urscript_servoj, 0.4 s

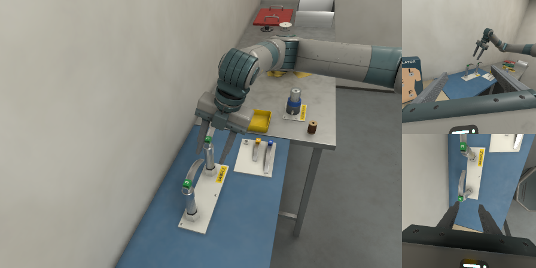R joints 81 38 -67 111 -106 101 172, 635 -176 295, 29 3 -96, -93 26 -27, 56. L joints -9 34 51 130 -60 80 -19, 395 353 368, 53 -84 -7, -80 -53 29, 128. Torso joints 762. Base. Camera 553 353 835, 14 -74 -66, -99 -11 -9
servoj([1.4153, 0.6572, -1.1663, 1.9334, -1.8522, 1.7656, 3.0099]) # right
rq_move(143) # right
servoj([-0.1572, 0.5973, 0.8862, 2.2764, -1.0436, 1.4023, -0.3348]) # left
rq_move(0) # left
set_torso([0.762])
set_base([0.000, 0.000, 0.0000])

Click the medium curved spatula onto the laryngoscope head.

halt
